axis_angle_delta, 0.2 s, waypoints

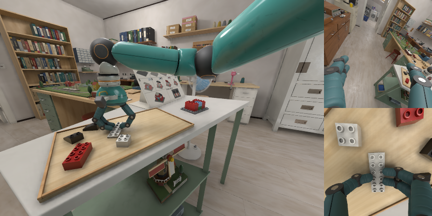R 512 -189 15, 0 0 -100, 64 77 0, 18, tips 0 -19 129, 12 17 130, -12 16 130. L 155 417 380, 93 1 -37, 15 -92 37, 126, tips 0 75 145, 12 -74 147, -12 -74 147. Base. Head -45 19. Camera 168 -66 204, 67 -67 -32, -71 -71 0

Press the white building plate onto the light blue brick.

right position: 0.0 0.0 0.0; gripper: 0.4; thumb: 0.0 1.0 -0.5; index: 0.0 -0.7 -0.4; middle: 0.0 -0.9 -0.4
left position: 0.0 0.0 0.0
base: 0.0 0.0 0.0
